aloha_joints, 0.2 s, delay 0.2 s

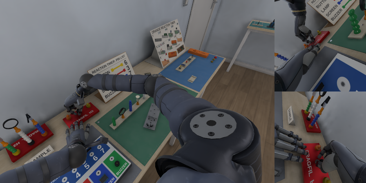R joints 61 39 -70 71 82 -49 -23, 644 -203 30, 0 0 -100, 70 72 0, 0, tips 19 35 122, 17 55 122, 7 44 68, -10 40 60, -21 39 55. L joints 74 -1 -117 87 18 -60 100, 504 -141 -22, 20 -7 -98, -90 38 -21, 31, tips 56 -104 74, 27 -144 97, 3 -155 99, -18 -145 97, -40 -123 85. Torso joints 664. Base. Head -50 42. Camera 99 -63 602, 48 -56 -67, -76 -65 0
[1.297, -0.012, -2.034, 1.516, 0.317, -1.055, 1.742, 0.32, 0.056, -0.104, 0.074, 0.027, -0.144, 0.097, 0.003, -0.155, 0.099, -0.018, -0.145, 0.097, -0.040, -0.123, 0.085, 1.069, 0.686, -1.217, 1.239, 1.437, -0.862, -0.394, 0.00, 0.019, 0.035, 0.122, 0.017, 0.055, 0.122, 0.007, 0.044, 0.068, -0.010, 0.040, 0.060, -0.021, 0.039, 0.055, 0.664, 0.000, 0.000, 0.000, -0.867, 0.740]

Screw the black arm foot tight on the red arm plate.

[1.289, -0.028, -2.035, 1.444, 0.463, -0.991, 1.662, 0.16, 0.057, -0.104, 0.074, 0.027, -0.143, 0.097, 0.002, -0.124, 0.124, -0.016, -0.135, 0.107, -0.040, -0.123, 0.085, 1.073, 0.662, -1.168, 1.077, 1.533, -0.897, -0.576, 0.14, 0.015, 0.027, 0.124, 0.015, 0.067, 0.126, 0.007, 0.044, 0.074, -0.010, 0.040, 0.065, -0.021, 0.039, 0.058, 0.663, 0.000, 0.000, 0.003, -0.867, 0.740]
